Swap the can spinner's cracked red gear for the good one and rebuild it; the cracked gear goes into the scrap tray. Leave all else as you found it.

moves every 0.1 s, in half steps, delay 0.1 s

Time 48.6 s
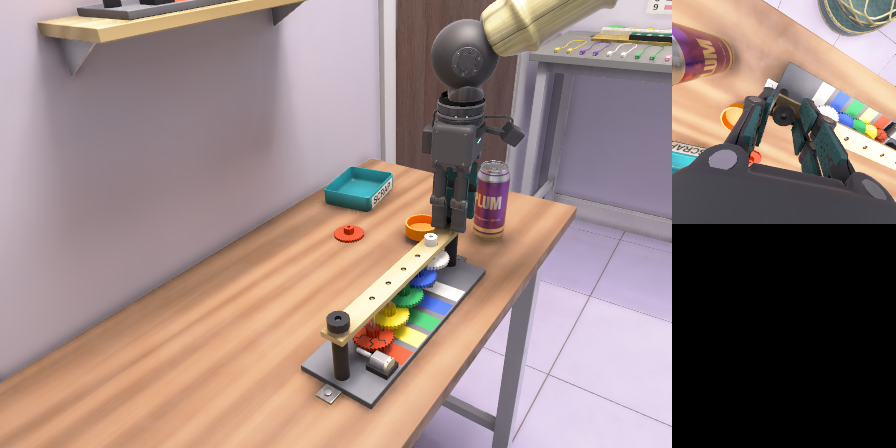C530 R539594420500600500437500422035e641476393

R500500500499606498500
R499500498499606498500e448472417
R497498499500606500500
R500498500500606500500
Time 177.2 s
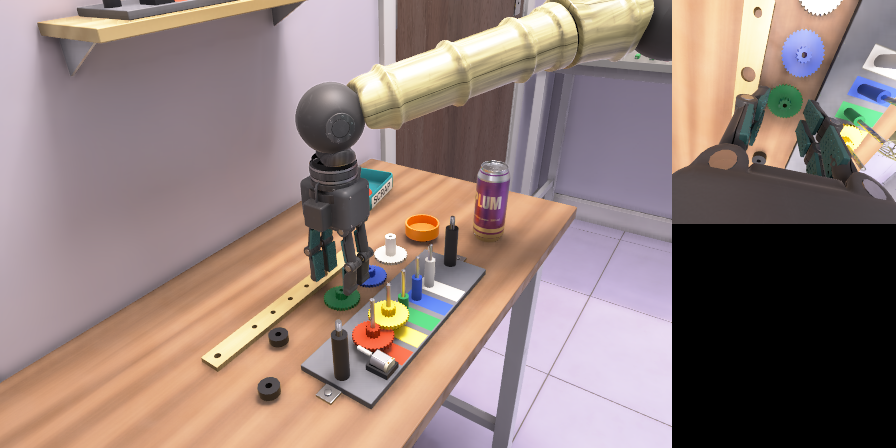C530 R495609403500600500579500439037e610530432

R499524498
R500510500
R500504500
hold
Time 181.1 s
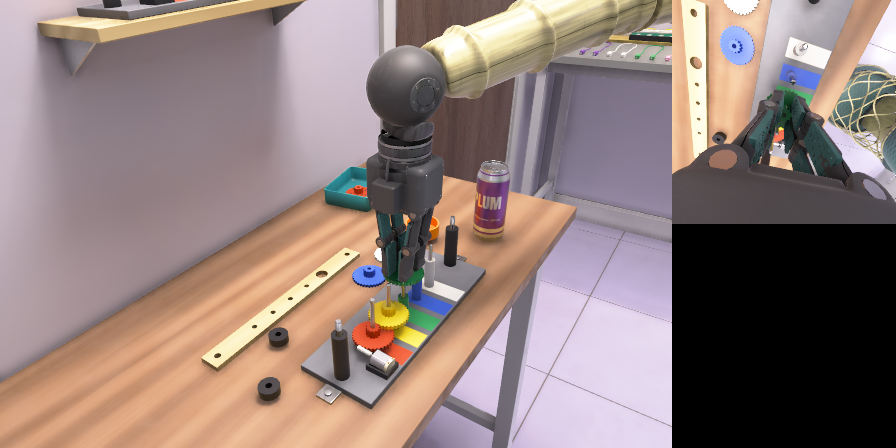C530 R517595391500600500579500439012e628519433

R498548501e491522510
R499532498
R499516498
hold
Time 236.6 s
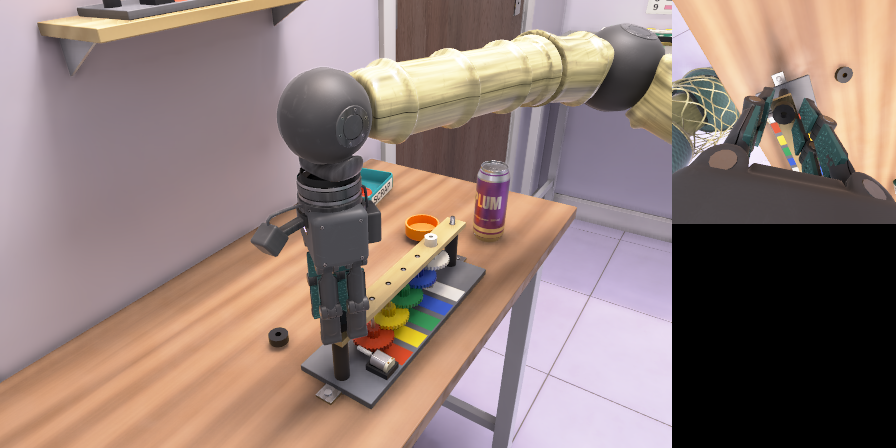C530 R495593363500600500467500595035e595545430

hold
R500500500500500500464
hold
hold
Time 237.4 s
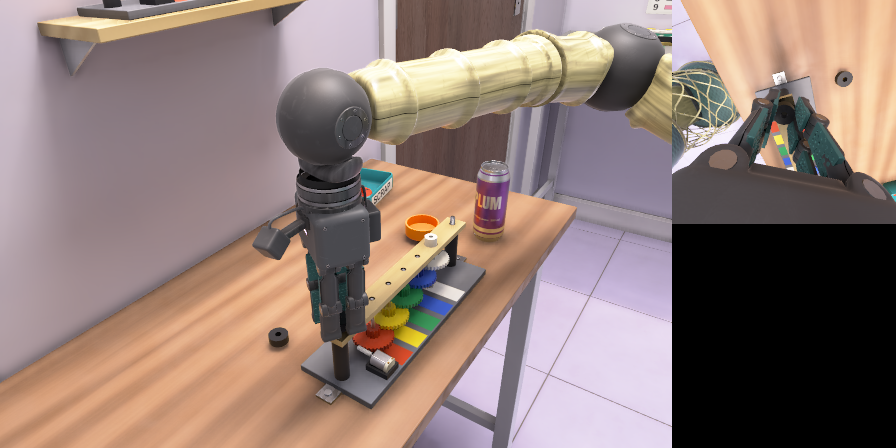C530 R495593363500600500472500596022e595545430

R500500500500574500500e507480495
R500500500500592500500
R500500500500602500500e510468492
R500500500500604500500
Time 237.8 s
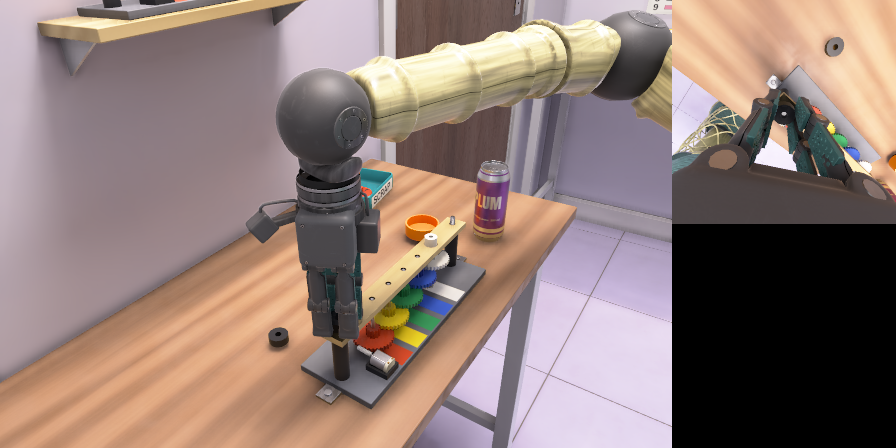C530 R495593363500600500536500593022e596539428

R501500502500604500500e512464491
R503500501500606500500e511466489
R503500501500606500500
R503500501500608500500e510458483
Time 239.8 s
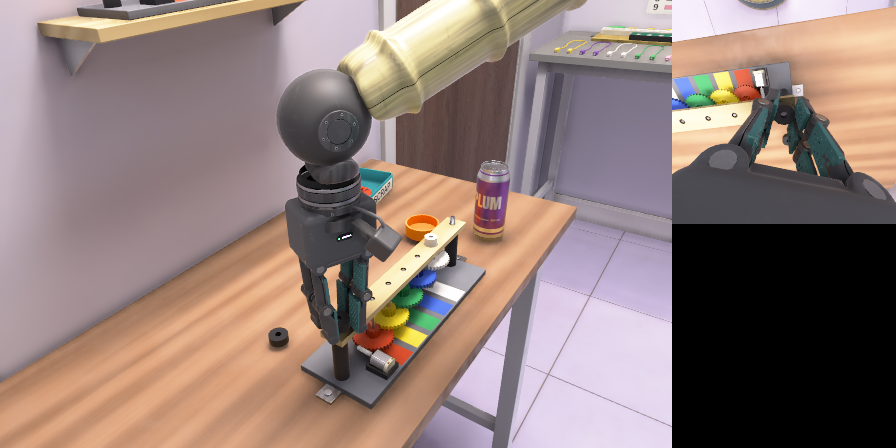C530 R495593363500600499404500471022e603489390

R502500499500608500500
R503500501500608500500e495458418
R503500501500596500500
R503500501500578500500e494474436
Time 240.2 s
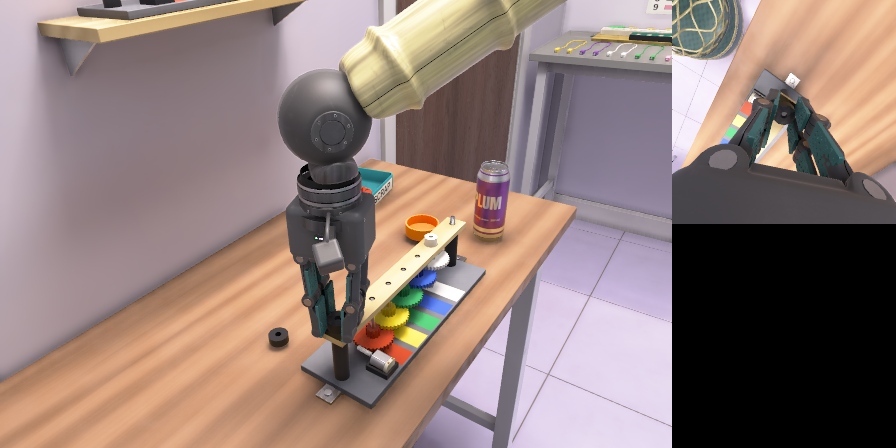C530 R495593363500600499412500547022e602481374

R503500501502552499500
hold
R503500501499504498500
hold
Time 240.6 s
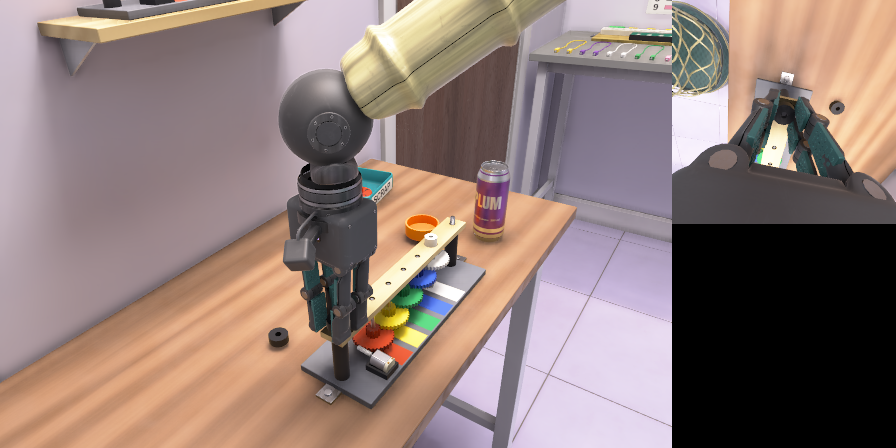C530 R495593363499600500425500566022e602478368

R503500501500500500513
hold
R502500499499498498500
R499500498
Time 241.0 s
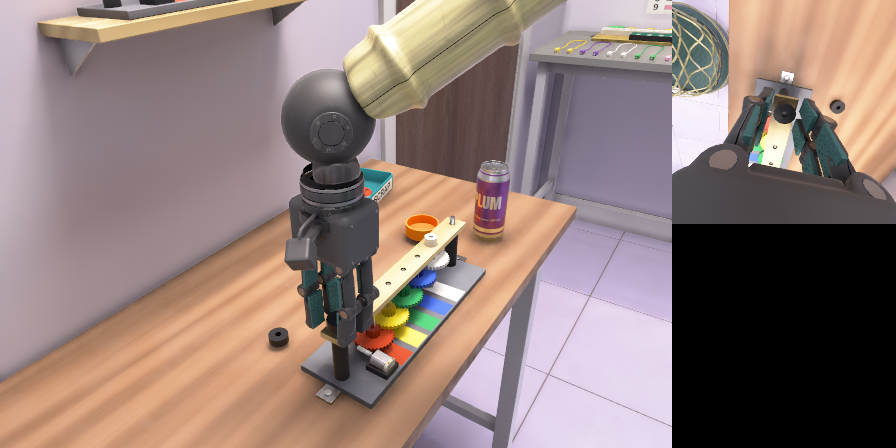C530 R496593363499600500425500566035e602478368

hold
R500500500500482500500
R500500500500456500500e503516540
R500500500500428500500
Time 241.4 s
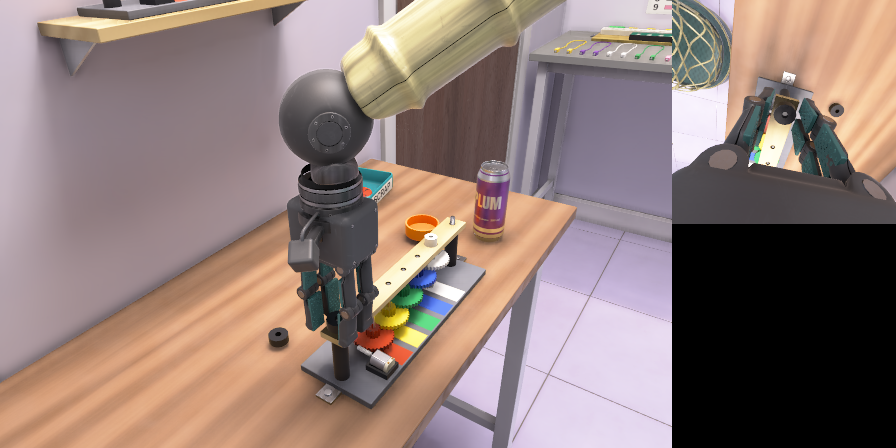C530 R495593363500600500416500554035e602480372

R500500500500406500500e504534576
R500500500502394499500e505542582
R500500500500392500500
R500500500500392500500e502548575
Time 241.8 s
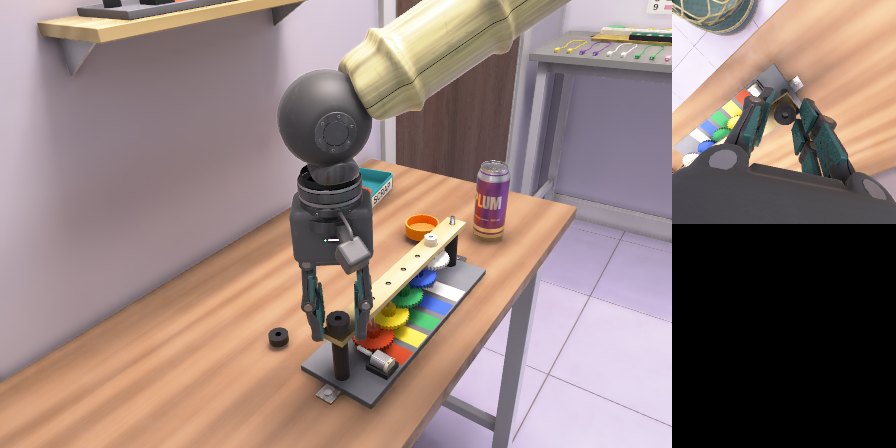C530 R495593363500600500402500481035e603488388

R500500500500392500500
R500502500500390500500e497552568
R499500498500390500500e495556564
R500500500500392500500
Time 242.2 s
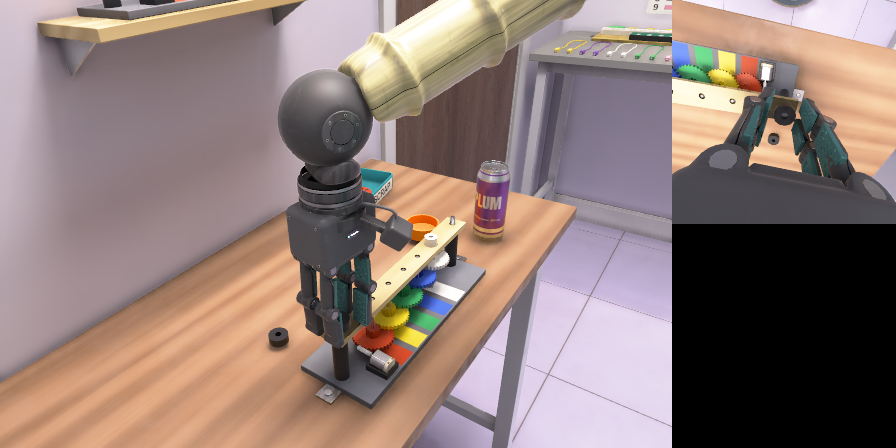C530 R495593363500600500448500415035e603499403

R500500500500392500500e494552550
R499500498502390499500e491554549
R500502500502392499500
R500502500500392500500e493552537
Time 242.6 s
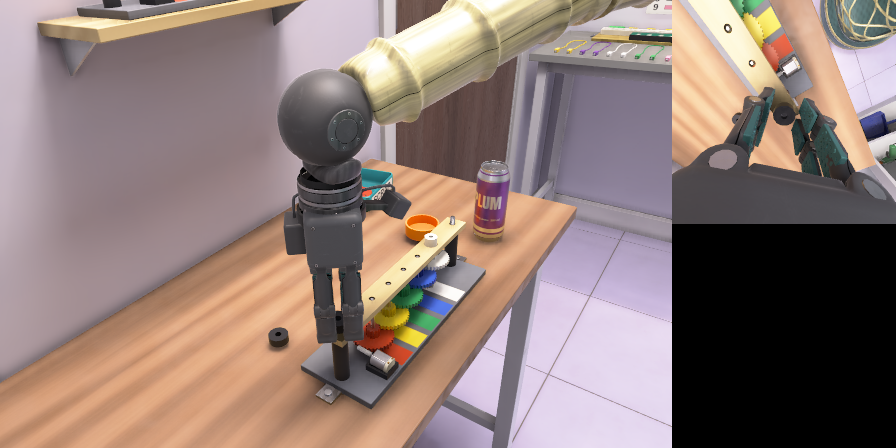C530 R495593363500600501526501404035e602510413

R499500498500390500500
R500500500499390498500e492552533
R501498497500392500500e489552532
R499500498500392500500
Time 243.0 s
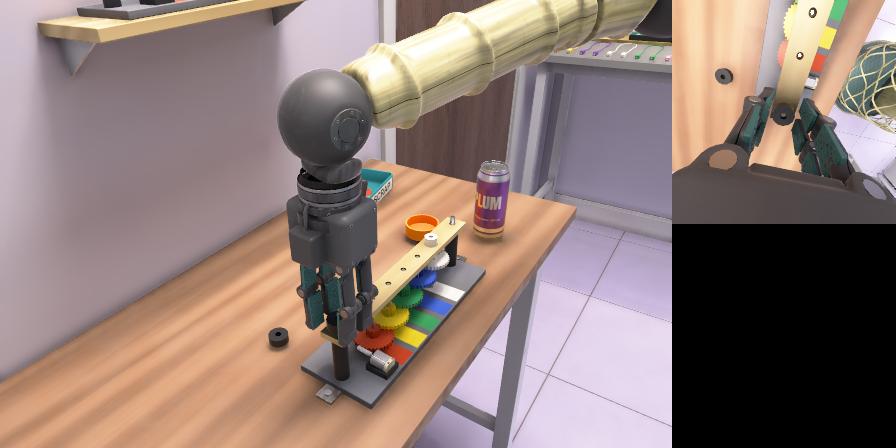C530 R495593363500600500589500454035e600522421

R500502500500392500500e490546523
R500500500500392500500
R500502500500394500500e490544519
R499500498500396500500e490544517
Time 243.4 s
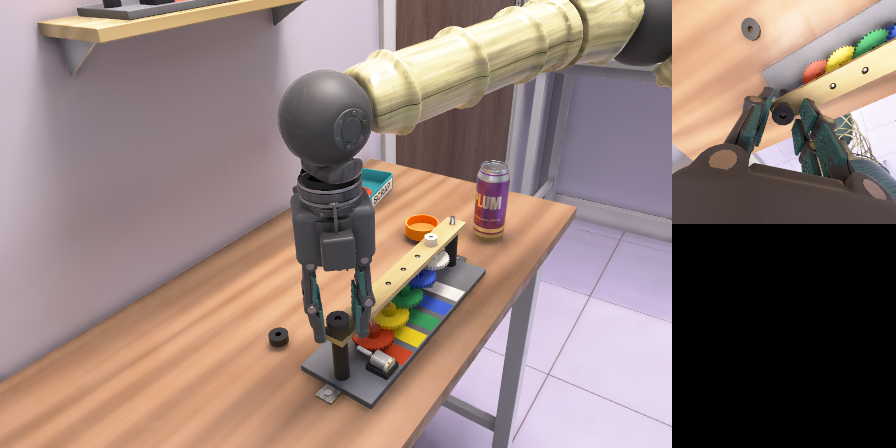C530 R495593363500600500595500532035e598531425

R499500498500396500500e489542515
R500500500500396500500
R502500499500396500500e491534510
R499500498502396499500e489540511
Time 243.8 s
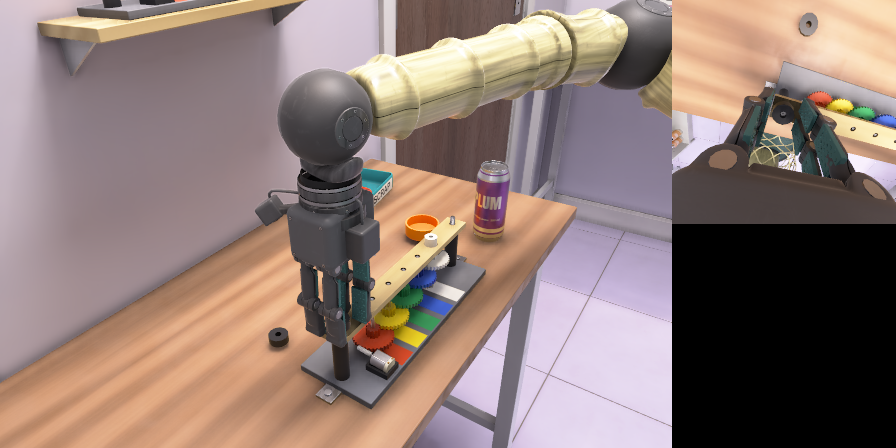C530 R495593363500600500544500590035e597539428

R499502498500396500500
R499500498500400500500e492532507
R500500500500416500500
R500500500500438500500e495520504
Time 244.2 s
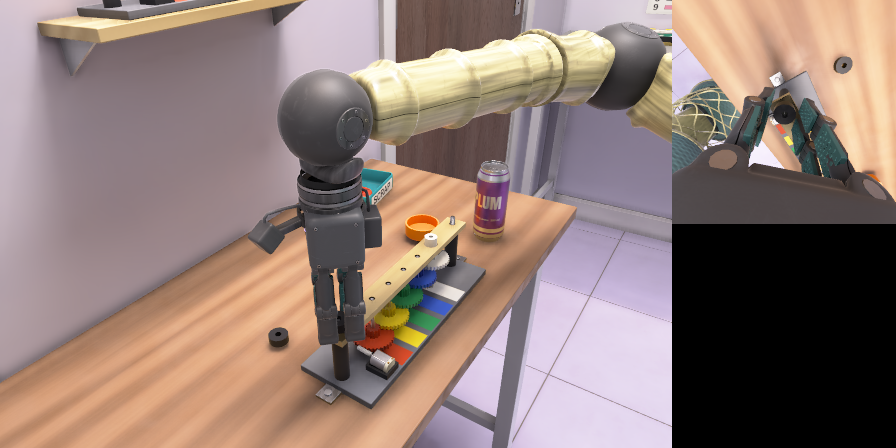C530 R495593363500600500474500596035e595546430

R500500500500466500500
hold
hold
R499500498500502500465
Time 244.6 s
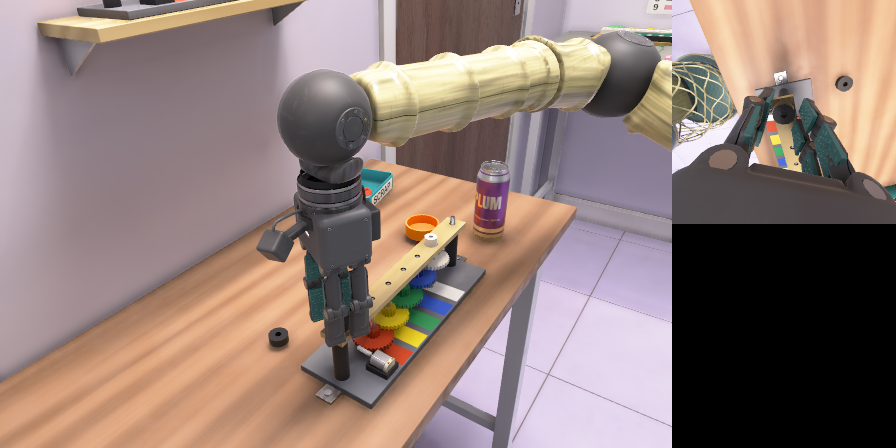C530 R495593363500600500459500591035e594547430

hold
R502498499500500500500
R502498499
R502498499500508500500
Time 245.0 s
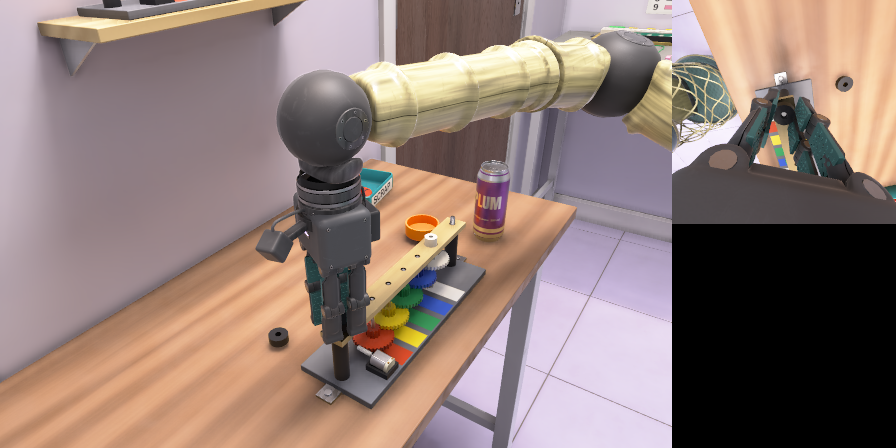C530 R495593363500600499460500592023e594547430

R502498499500532500500e499494498
R502498499500560500500
R502498499500584500500e506472493
R502498499500598500500
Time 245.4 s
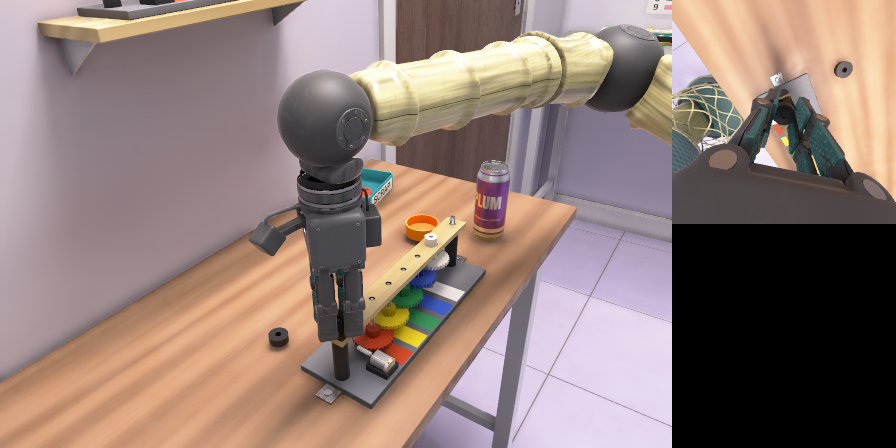C530 R495593363499600500499500600023e595544430

R502498499500602500500e507468491
R502500499499604498500
R502500499499606498500e507462486
R502500499500610500500e507462486
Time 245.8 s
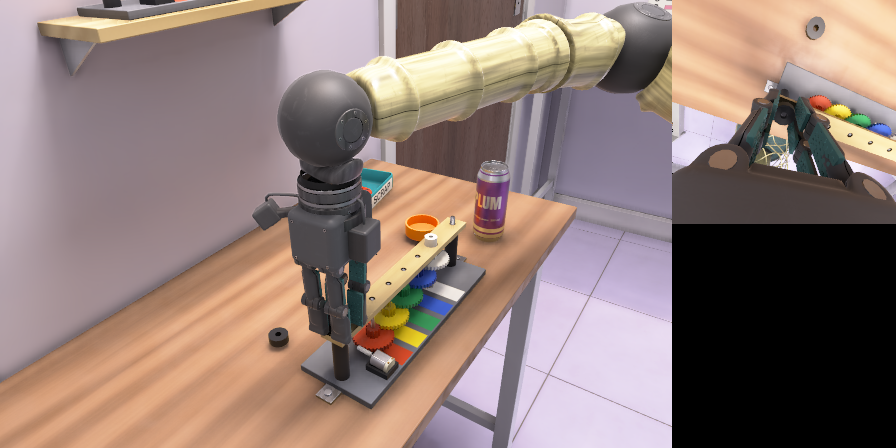C530 R495593363500600500568501573022e597536427

R502500499500612500500e509460484
R502500499500608500500e508458482
R502500499500594500500
R502498499499576498500e506470487
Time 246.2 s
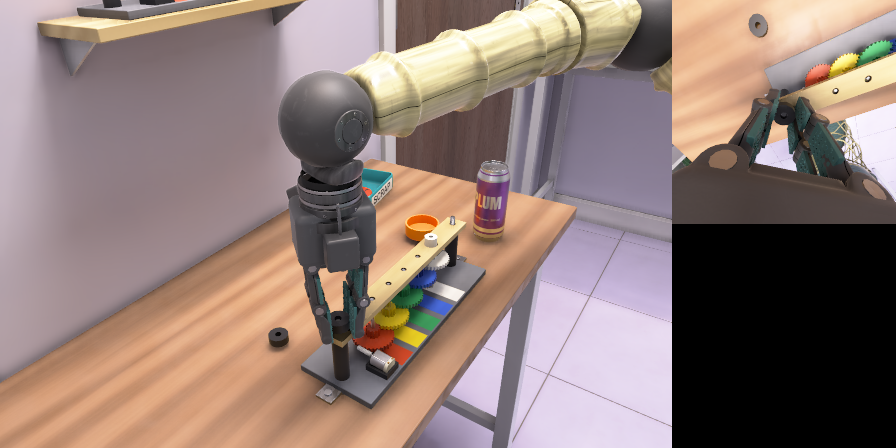C530 R495593363499600500600501508022e599528424

R503498501499546498500
hold
hold
R502498499500506500519
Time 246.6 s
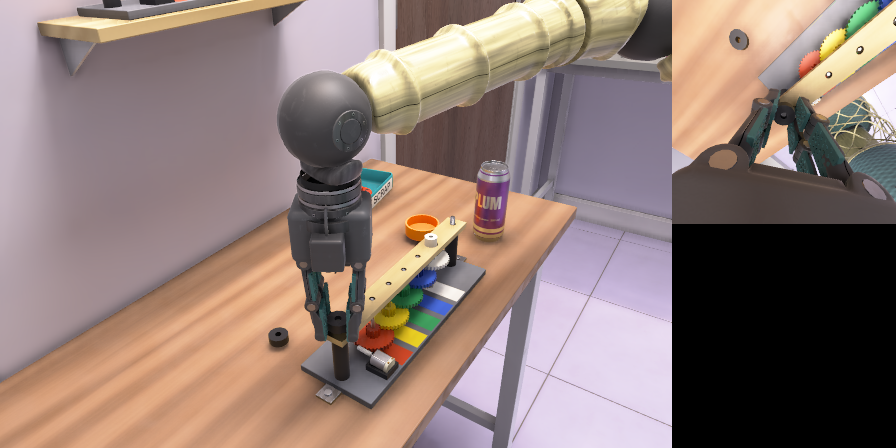C530 R495593363500600500600500490022e599526423

hold
hold
hold
hold
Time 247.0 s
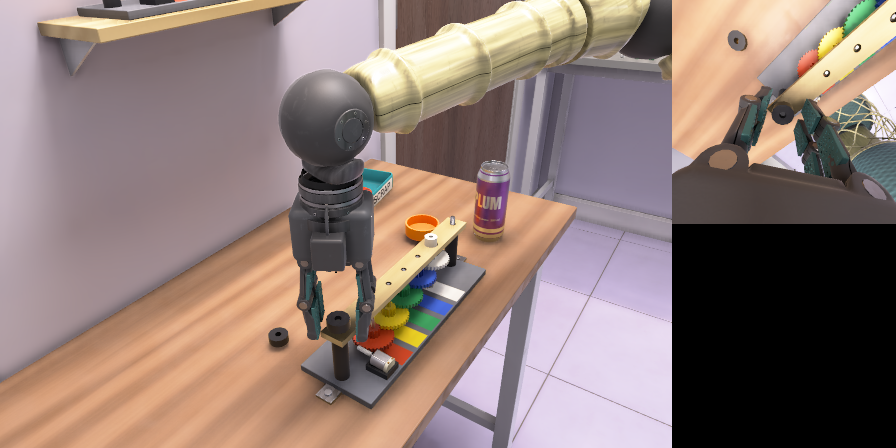C530 R495593363500600500599500488041e599526423

R500500500
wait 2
R500482500
R498466501
R488462509500492500500
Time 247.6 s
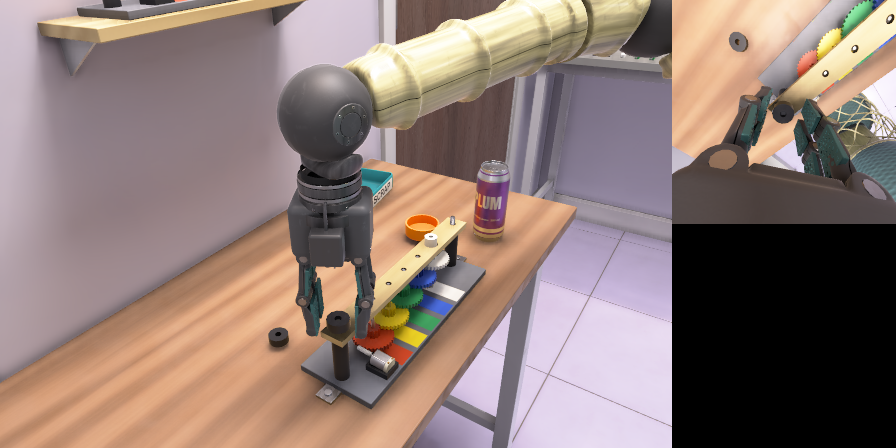C530 R495590363500600500599500488041e600524422

R475472519502484499504e488506496
R461482531500474500500e480520499
R453492538500468500500e475524497
R450498542500464500500e471528497
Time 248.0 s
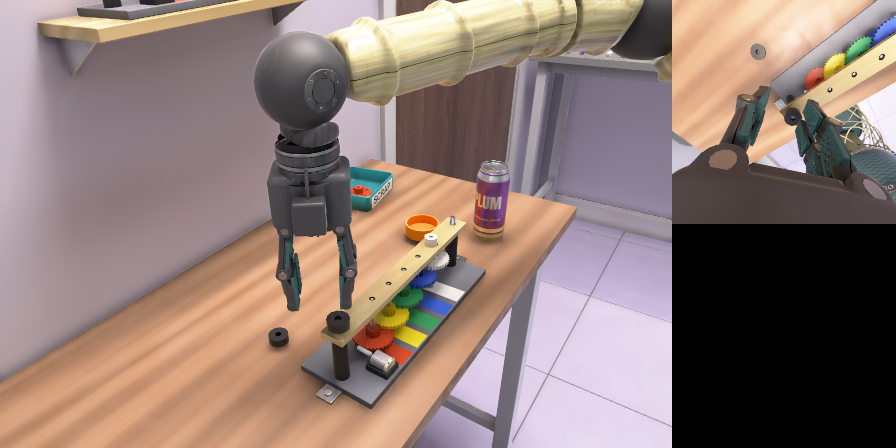C530 R488585369500600500600500506045e596527422

R449506540500464500500e469532497
R450530542500466500500e470536499
R453552538503468501500e470542501
R464574527503476501500e474550506
